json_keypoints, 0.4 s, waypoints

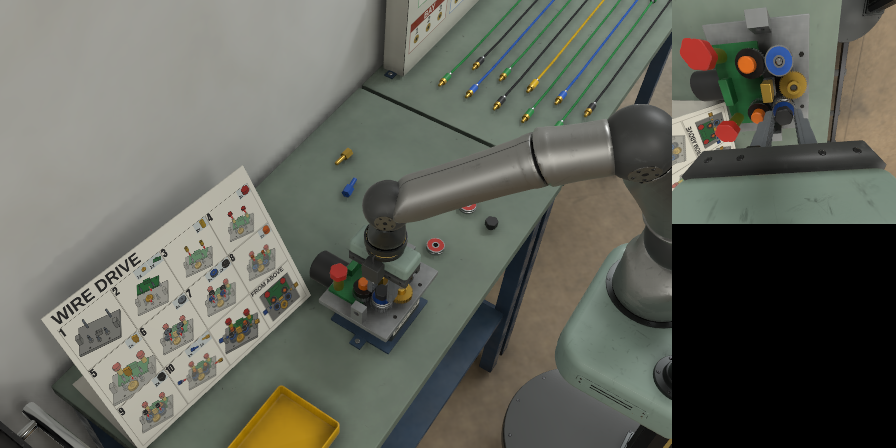R 422 335 139, 0 0 -100, -100 0 0, 29. Base. Camera 43 991 1249, 37 -51 -78, -82 -58 -1
{"arm": {"points": [421.7, 334.9, 259.4, 445.9, 334.9, 139.4, 397.3, 334.9, 139.4]}, "base": [0.0, 0.0, 0.000]}

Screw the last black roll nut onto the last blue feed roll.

{"arm": {"points": [422.0, 332.8, 278.4, 452.3, 333.3, 158.4, 391.6, 332.3, 158.5]}, "base": [0.0, 0.2, 0.000]}
